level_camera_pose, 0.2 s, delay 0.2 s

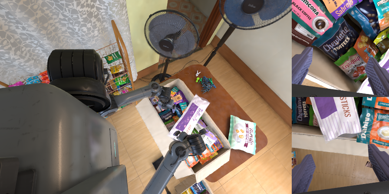R 212 787 35, 0 99 11, 71 8 -70, 94. L 157 914 265, 21 97 -15, 88 -26 -39, 94. Base. Camera 1118, 0 93 36, 100 0 0
R553697259500599511571508430094 L539729316521597485588474461094 B500500500

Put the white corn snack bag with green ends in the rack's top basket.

L539730310522594473561465428094
